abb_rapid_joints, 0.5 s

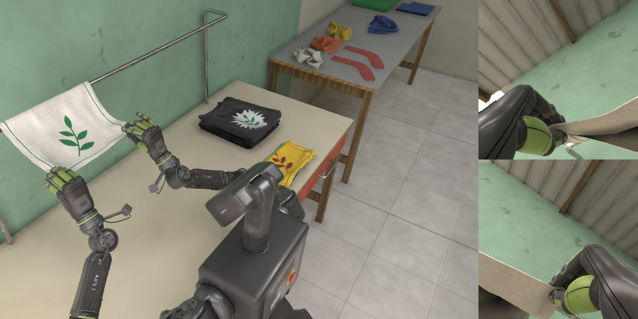R joints 57 31 -48 117 -54 -51 83, 559 -109 1243, 98 10 17, -17 -2 99, 0, tips 13 39 125, 22 48 125, 3 49 126, -12 47 122, -28 88 109. L joints 57 37 -46 118 -54 -48 88, 560 140 1247, 98 -11 18, 18 -2 -98, 0, tips 12 -38 125, 22 -47 125, 3 -51 127, -12 -47 122, -28 -49 109. Torso joints 340. Base. Camera -266 574 1968, 40 -66 -63, -84 -54 3
T_ROB_R: MoveAbsJ [57.4,31.3,-47.8,116.8,-54.2,-50.7,83.1], vmax, fine, tool0;
T_ROB_R: g_MoveTo 0.0;
T_ROB_R: Set_thumb [12.8,38.8,124.7];
T_ROB_R: Set_index [21.6,48.2,125.0];
T_ROB_R: Set_middle [3.2,48.6,126.3];
T_ROB_R: Set_ring [-12.1,47.4,121.7];
T_ROB_R: Set_little [-27.8,87.9,109.2];
T_ROB_L: MoveAbsJ [57.0,37.1,-46.1,117.5,-53.9,-48.2,88.4], vmax, fine, tool0;
T_ROB_L: g_MoveTo 0.0;
T_ROB_L: Set_thumb [11.9,-38.5,124.5];
T_ROB_L: Set_index [21.8,-47.2,124.5];
T_ROB_L: Set_middle [3.1,-50.9,126.5];
T_ROB_L: Set_ring [-12.4,-47.2,122.0];
T_ROB_L: Set_little [-28.0,-49.1,109.4];
Set_torso [340.0];
Set_base [0.0,0.0,0.0];

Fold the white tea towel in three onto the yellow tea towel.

T_ROB_R: MoveAbsJ [58.1,31.3,-47.5,118.0,-52.3,-51.4,81.2], vmax, fine, tool0;
T_ROB_R: Set_thumb [15.2,44.6,123.4];
T_ROB_R: Set_index [21.0,44.1,122.9];
T_ROB_R: Set_middle [4.2,44.5,124.3];
T_ROB_R: Set_ring [-12.1,48.2,121.7];
T_ROB_L: MoveAbsJ [57.7,37.4,-45.9,118.8,-51.6,-48.9,86.4], vmax, fine, tool0;
T_ROB_L: Set_thumb [15.4,-44.4,123.0];
T_ROB_L: Set_index [20.8,-45.3,123.5];
T_ROB_L: Set_middle [3.7,-47.2,124.9];
T_ROB_L: Set_ring [-12.3,-47.5,121.9];
T_ROB_L: Set_little [-27.7,-49.8,109.4];
Set_base [0.0,0.1,0.0];
